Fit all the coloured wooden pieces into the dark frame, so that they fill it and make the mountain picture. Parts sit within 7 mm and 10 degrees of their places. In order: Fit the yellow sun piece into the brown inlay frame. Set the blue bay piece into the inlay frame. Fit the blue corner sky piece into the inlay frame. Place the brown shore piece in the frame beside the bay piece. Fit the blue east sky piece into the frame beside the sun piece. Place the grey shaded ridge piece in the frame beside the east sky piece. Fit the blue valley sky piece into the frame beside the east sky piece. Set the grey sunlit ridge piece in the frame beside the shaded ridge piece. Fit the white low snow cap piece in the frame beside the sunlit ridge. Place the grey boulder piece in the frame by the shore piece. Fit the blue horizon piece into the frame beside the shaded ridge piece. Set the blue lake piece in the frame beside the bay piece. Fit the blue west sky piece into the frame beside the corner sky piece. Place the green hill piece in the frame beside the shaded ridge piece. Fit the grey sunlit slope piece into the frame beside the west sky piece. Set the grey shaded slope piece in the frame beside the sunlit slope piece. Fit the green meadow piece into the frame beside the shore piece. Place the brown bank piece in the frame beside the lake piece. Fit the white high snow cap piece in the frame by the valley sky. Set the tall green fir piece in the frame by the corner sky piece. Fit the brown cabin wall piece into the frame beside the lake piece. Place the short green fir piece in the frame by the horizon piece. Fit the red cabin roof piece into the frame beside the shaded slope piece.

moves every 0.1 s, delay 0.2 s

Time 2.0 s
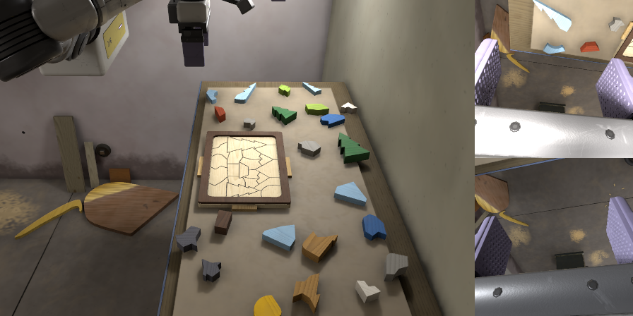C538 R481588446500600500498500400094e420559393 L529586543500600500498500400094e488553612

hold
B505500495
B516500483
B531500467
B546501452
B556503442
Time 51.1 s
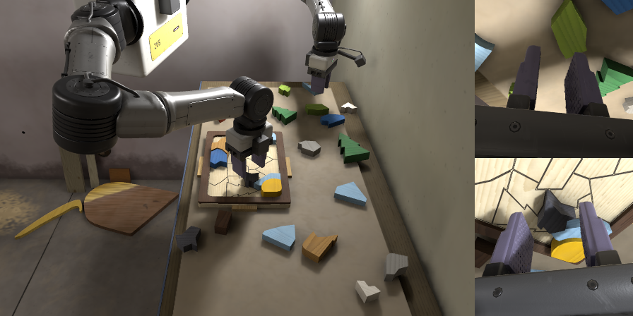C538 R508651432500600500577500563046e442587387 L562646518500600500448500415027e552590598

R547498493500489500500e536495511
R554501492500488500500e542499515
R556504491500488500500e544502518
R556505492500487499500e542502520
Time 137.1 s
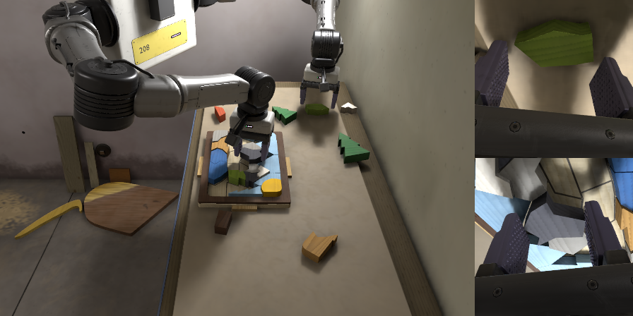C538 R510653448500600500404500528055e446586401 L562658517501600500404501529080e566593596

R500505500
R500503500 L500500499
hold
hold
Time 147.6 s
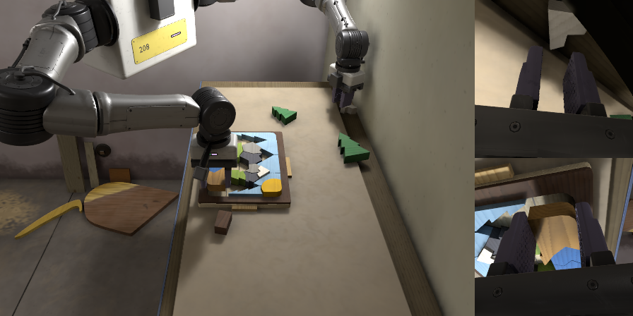C538 R489652420501600499400501503041e415586392 L580658517500600500551500414024e566595596

R500507500 L500505500
R500505500 L500503500
R500503500
R500502501501500501500
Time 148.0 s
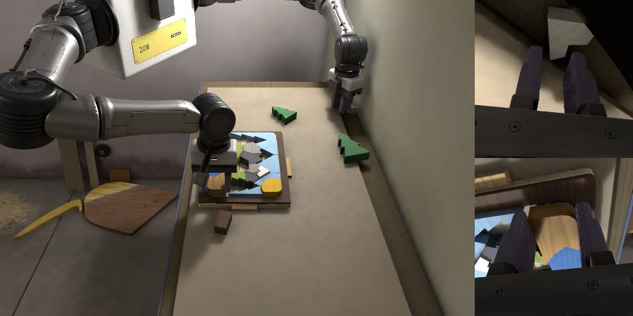C538 R489655420501600499400501503041e415588392 L579662517500600500551500414024e566597595

hold
R500501500
hold
hold
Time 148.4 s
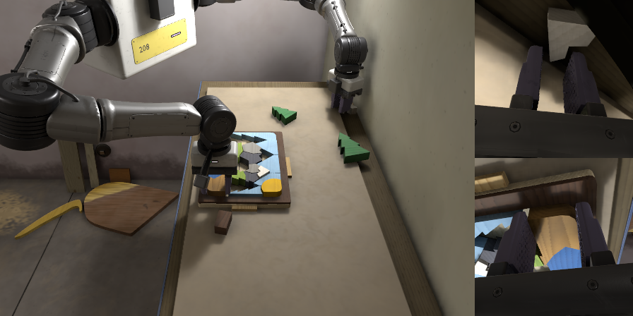C538 R489656420500600500400500503041e415589392 L579662517500600500551500414024e566597595

R500500500500500500510 L500500500500500500485
R500500500500500500505
hold
hold
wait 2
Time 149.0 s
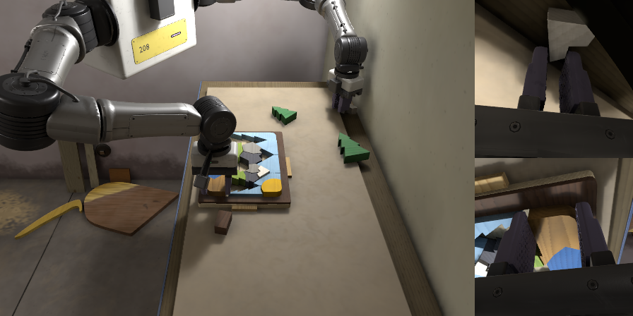C538 R489656420500600500400500503043e415589392 L579662517500600500551500414014e566597595

hold
L500500500500500500495
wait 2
R500497501 L500495500e501493499
R500493501 L500489500e501490500
R500488500e498492500 L501479500e500491502
R500484499 L500473501e500489503
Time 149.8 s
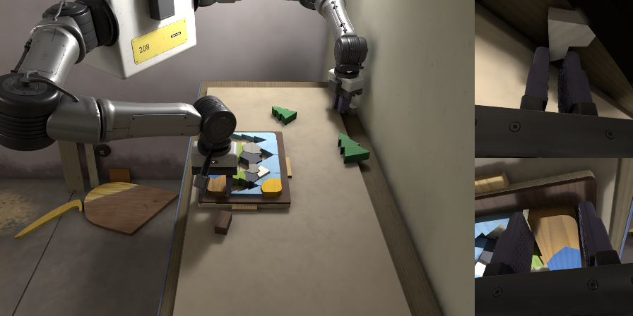C538 R489656420500600500400500503046e415589392 L579661517500600500551500414013e566596595

R496485498 L500471500
R491487498 L499472500
R480491495 L496476497500502500500
R470497492 L492483492500506500500
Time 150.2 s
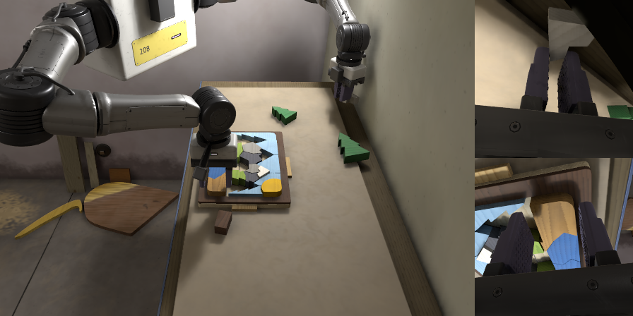C538 R489650420500600500400500503046e414586392 L580651517500600500551500414013e566591596

R464500490e461499499 L481490482501512500500
R465501491e464499501 L471495473500518500500
R475501493 L462498465500524500500
R485501496 L458500462500527500500
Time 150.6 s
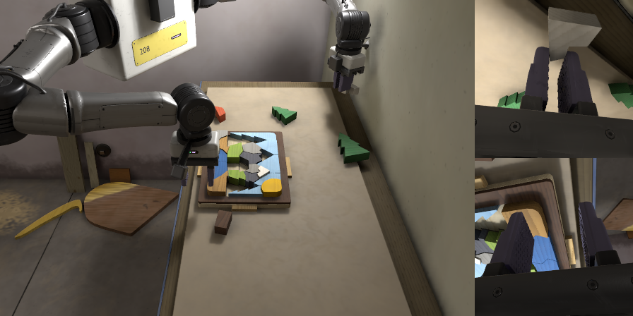C538 R478648417500600500400500503046e402586391 L576643513500600500543500410013e567588594

L456500460500529500500
R499500499 L456500459500529500500
L455500459500529501500
L455500459500529501500e494499450
